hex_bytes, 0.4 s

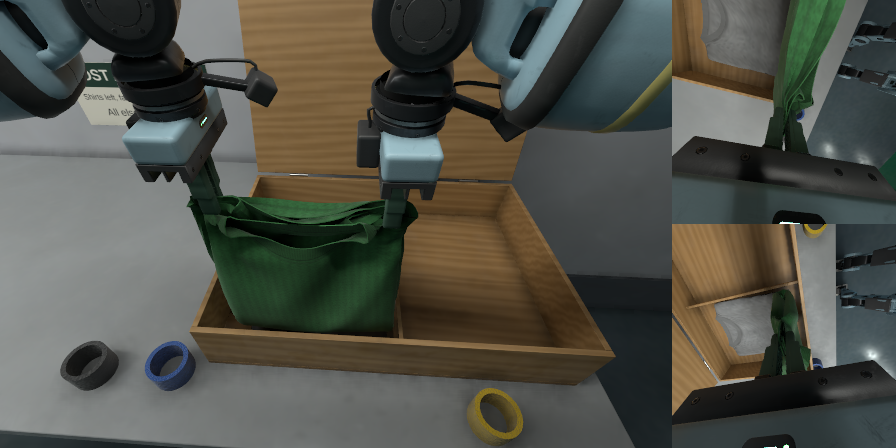R 67 242 279, 1 100 8, -5 8 -100, 7. L -153 239 299, 1 100 7, -6 7 -100, 5. Base. Head 6 43. Camera 599, 0 68 73, 100 0 0

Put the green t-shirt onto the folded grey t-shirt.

8068388ED71B7FB809F5581A8408F37257FA7E9FA3800800800800800
